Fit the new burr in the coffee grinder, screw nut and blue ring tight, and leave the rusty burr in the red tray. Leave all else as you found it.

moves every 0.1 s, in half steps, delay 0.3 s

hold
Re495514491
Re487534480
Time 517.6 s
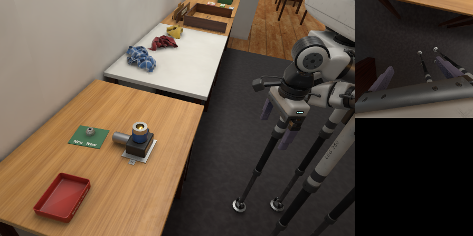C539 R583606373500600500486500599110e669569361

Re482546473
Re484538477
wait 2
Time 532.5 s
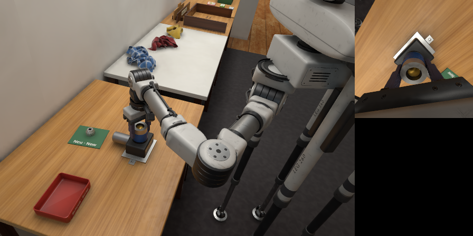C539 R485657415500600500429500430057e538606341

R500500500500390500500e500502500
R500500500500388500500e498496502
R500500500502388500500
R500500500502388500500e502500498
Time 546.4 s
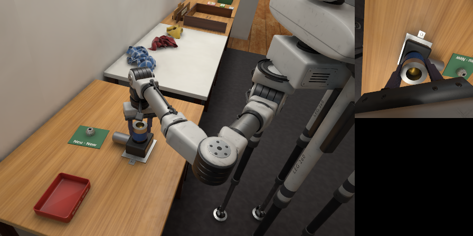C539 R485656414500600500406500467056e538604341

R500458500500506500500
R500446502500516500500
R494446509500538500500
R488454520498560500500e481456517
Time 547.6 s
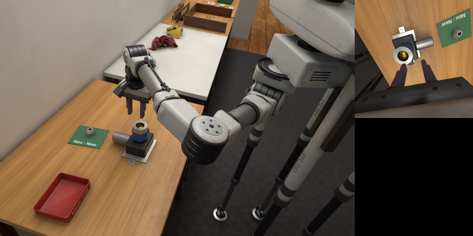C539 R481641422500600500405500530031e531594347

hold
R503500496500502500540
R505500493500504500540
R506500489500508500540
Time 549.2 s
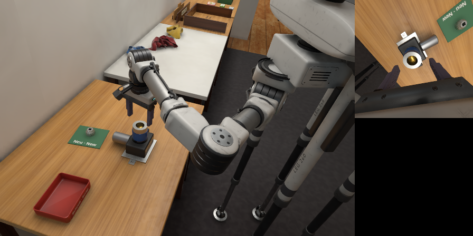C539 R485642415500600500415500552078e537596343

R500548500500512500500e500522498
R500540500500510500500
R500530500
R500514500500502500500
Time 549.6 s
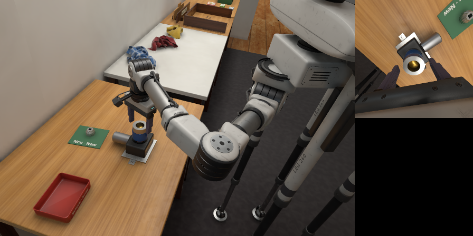C539 R485650415500600500421500562078e538600342

hold
R500500500
hold
R500500500500500500460
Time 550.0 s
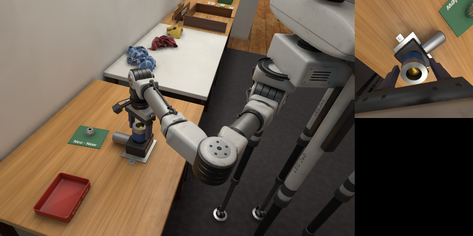C539 R485656415500600500424500566078e538604341

R500500500500500500460
R500500500500500500460
hold
R500500500500500500460
R500500500500500500460
R500500500500500500490
R500500500500500500490
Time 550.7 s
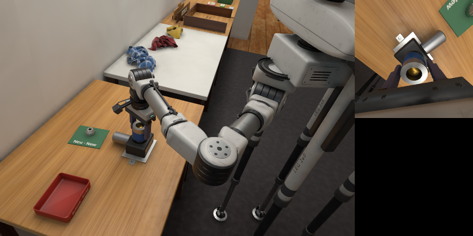C539 R485656415500600500424500566056e538604341

R500500500500500500490
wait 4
R500500500500484500500
R498500500500466500500
R498498500500442500500
R498498500502416500500e502494498
R498496500502406500500
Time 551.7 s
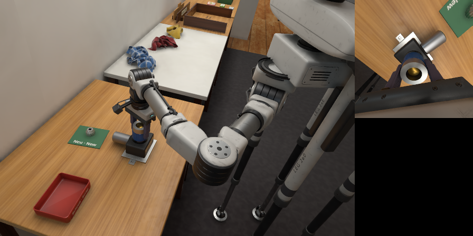C539 R485656415500600500423500563056e538604341

R498496500502408500500
R500494500502418500490
R498494500500426500490e500490498
R498494500500450500490
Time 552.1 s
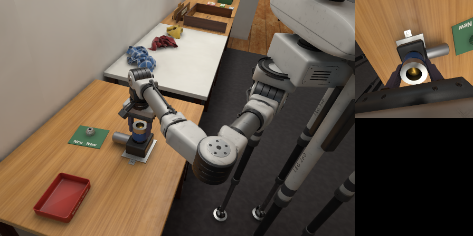C539 R485656415501600500401500514056e538604341

hold
hold
hold
hold
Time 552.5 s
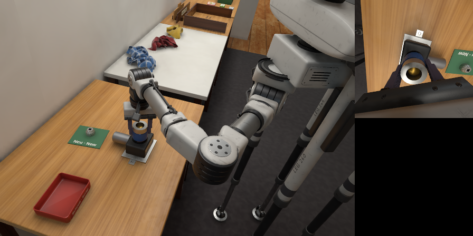C539 R485656415500600500403500476057e538603341

hold
hold
R500488500
R500476500
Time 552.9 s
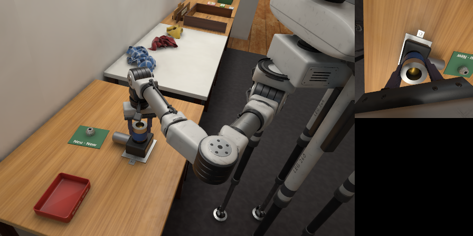C539 R485656414501600501404501472056e538603341

R500458500500506502500
R500446502500516500500
R496444509498536500500
R488452520498560500500
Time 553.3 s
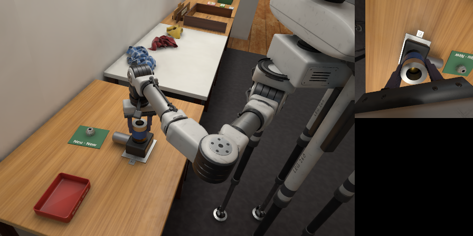C539 R485652414500600500404500472056e538602341

R480472533500578500500e467490527
R472490544500590500500e460498533
R469502549500594500500e457506537
R471506550500594500500e456510541
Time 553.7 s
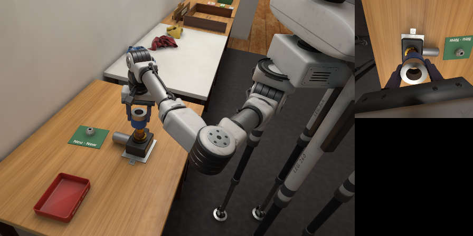C539 R483642417500600500400500505056e535597344

R471510550500596502500e460510540
R471512550500596502500e462512540
R469518547500594502500e464510542
R472522546500594500500e469508539
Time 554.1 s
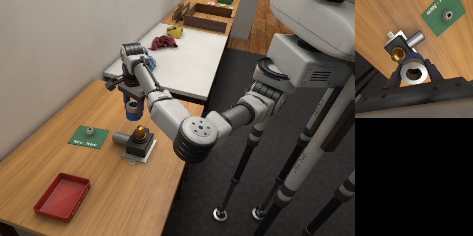C539 R477642428501600500426500567056e526598352

R475530540500596500500e474518534
R478536535500596502500e477518528
R483546527500596502500
R488552520500594500500
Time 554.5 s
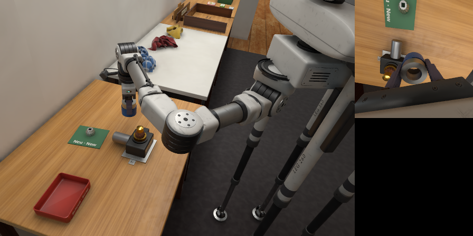C539 R471647438500600500487500599056e518600361

R494554511500592500500e494526511
R497556506500586502500e499524504
R498556502500566502500e502524500
R500556500500542500500e502524500
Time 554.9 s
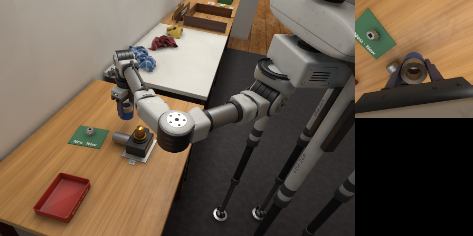C539 R467657443501600500554500584056e514606366

R500548500500520500500e502520500
R500538500e502518500
R500522498e502514500
R500512498500500500500e502508498
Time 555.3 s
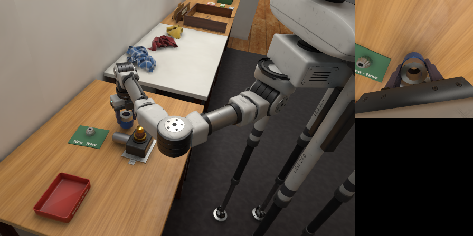C539 R467669443500600500584500554056e514611367

R500504500
hold
hold
R500500500
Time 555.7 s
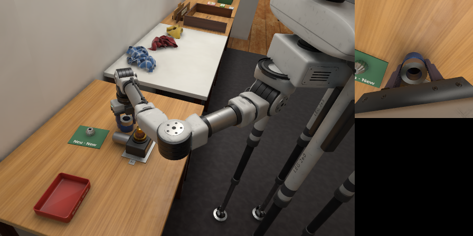C539 R467674443500600500585500553056e515614367

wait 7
R500500500500500500513
hold
hold
hold
hold
hold
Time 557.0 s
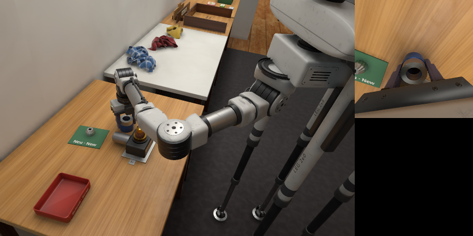C539 R467674443500600500585500553058e515614367

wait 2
R500490500
R500476500500502500500
R500460500500508500500
R502446500500520500500
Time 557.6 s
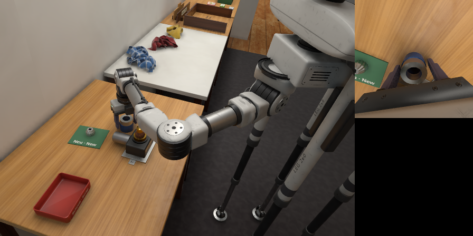C539 R467673443500600500585500553069e515614367

R502440498500546500500
R503442494500572500500e501464494
R508444487500592500500e506464487
R514448478500600500500e512468480
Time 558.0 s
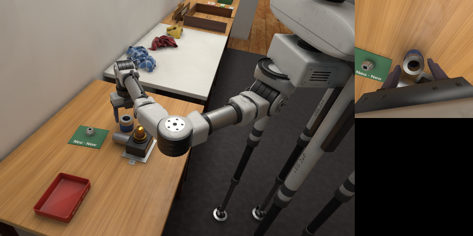C539 R467664443500600500590500543069e514610367

R520456469500602500500e519480471
R523462461500604500500e523486463
R526470458500604500500e529490462
R528476454500604502471e531494463
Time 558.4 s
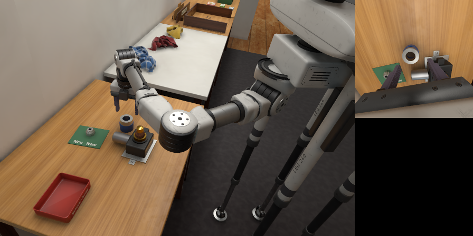C539 R470652439500600500595500468069e517602362

R529480452500604502500e536498460
R529484452498604500500e535500462
R529486450498604500500e540486460
R531488451498604500500e546470457
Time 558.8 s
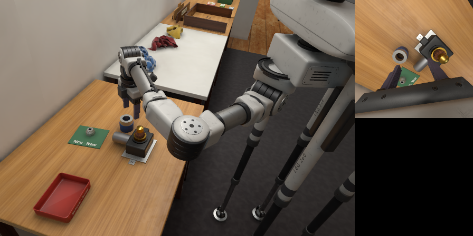C539 R476646429499600500546501411069e524601354

R531498451500600500500e545488461
R528510454500592500500e543512465
R518526469500572500500
R511540486498548500500
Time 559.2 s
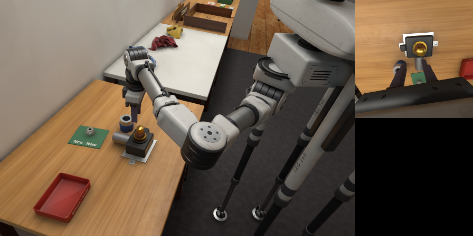C539 R482644420499600500482500402040e531598347

R503540496498524500500
R500532500500506500500
R500518500
hold
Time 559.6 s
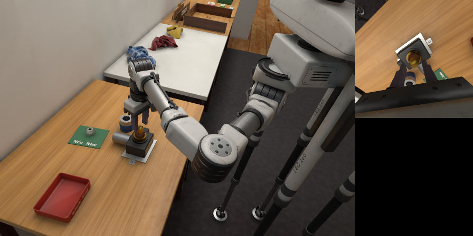C539 R485650415500600500439500421040e537602342

hold
hold
R500500500500500500460
hold
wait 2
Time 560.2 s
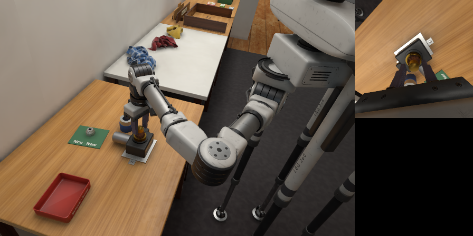C539 R485653415500600500439500421040e537605342

hold
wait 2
R500500500500484498500
R500500500500464498500
R500498500500432498500e498492502
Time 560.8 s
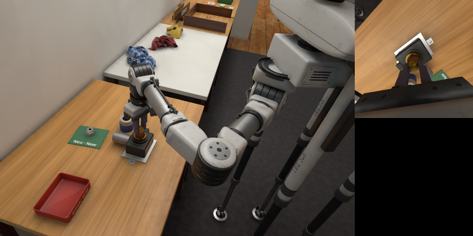C539 R485653415500600500439500421024e537605342

R500498500500406500500
R500498500500392500500e500492500
R500498500500390500500
R500498500500390500500e500492498
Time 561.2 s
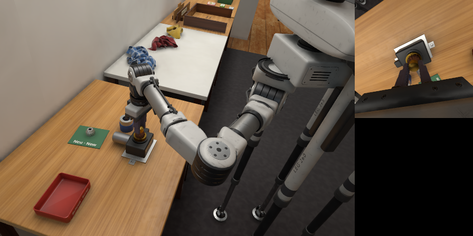C539 R485653415500600500462500407024e537604342

R500498500502388500500
R500498500502388500500e502494498
R500498500502388500500
R500498500502388500500e500496498
